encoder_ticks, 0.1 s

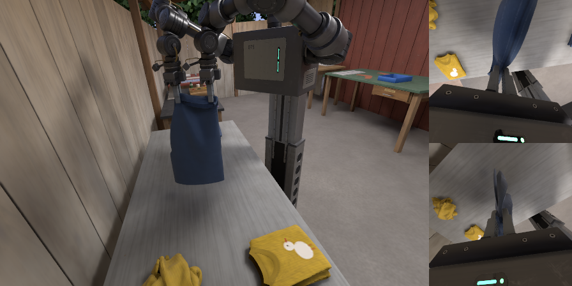R joints 125 21 -117 108 -69 28 49, 491 -177 473, -3 -3 -100, -82 -57 4, 11. L joints 118 -5 -98 101 -70 27 144, 410 -58 472, -3 -4 -100, -82 -57 5, 8. Torso joints 937. Base. Camera 949 557 680, -58 -68 -45, -72 68 -9
3470,2289,712,3281,1265,2369,2606,11,3395,1987,931,3194,1247,2354,3685,8,937,0,0,2048

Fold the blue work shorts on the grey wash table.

3469,2290,749,3341,1271,2358,2752,6,3404,2018,934,3263,1249,2348,3645,5,937,0,0,2048
